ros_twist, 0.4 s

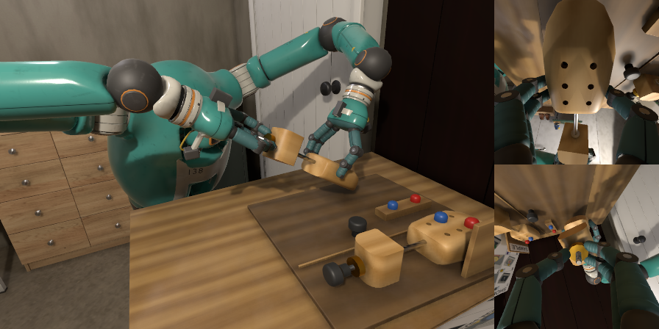R 467 -98 1013, 25 82 -52, -88 42 24, 18, tips 0 -17 145, 12 19 146, -12 18 147. L 510 52 924, -17 -52 -84, 95 -31 0, 75, tips 0 47 145, 12 -46 146, -12 -43 147. Base. Camera 789 -464 1160, -66 65 -37, 72 69 -8

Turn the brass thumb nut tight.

right_twist: {linear: {x: 0.001, y: 0.003, z: 0.002}, angular: {x: -0.39, y: -1.23, z: 0.77}}
right_gripper: {position: 0.002}
right_thumb: {thumb_x: 0.000, thumb_y: 0.000, thumb_z: 0.000}
right_index: {index_x: 0.000, index_y: 0.000, index_z: 0.000}
right_middle: {middle_x: 0.000, middle_y: 0.000, middle_z: 0.000}
left_twist: {linear: {x: 0.000, y: 0.000, z: 0.000}, angular: {x: 0.00, y: 0.00, z: 0.00}}
left_gripper: {position: 0.060}
left_thumb: {thumb_x: 0.000, thumb_y: 0.000, thumb_z: 0.000}
left_index: {index_x: 0.000, index_y: 0.000, index_z: 0.000}
left_middle: {middle_x: 0.000, middle_y: 0.000, middle_z: -0.005}
cmd_vel: {linear: {x: 0.000, y: 0.000}, angular: {z: 0.000}}
